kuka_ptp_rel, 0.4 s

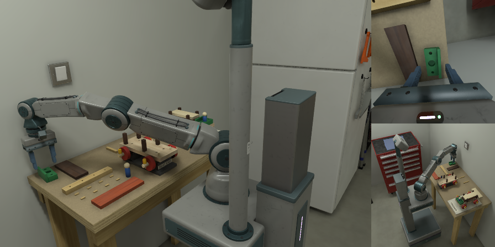R joints -35 64 -20 33 18 85 30, 675 350 65, 0 0 -100, 9 100 0, 61. Torso joints 457. Base. Camera -415 743 575, 62 -71 -35, -76 -64 -5

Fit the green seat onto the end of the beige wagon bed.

PTP_REL {A1 -0.42, A2 0.48, A3 0.26, A4 3.29, A5 -0.02, A6 -3.63, A7 -0.45}
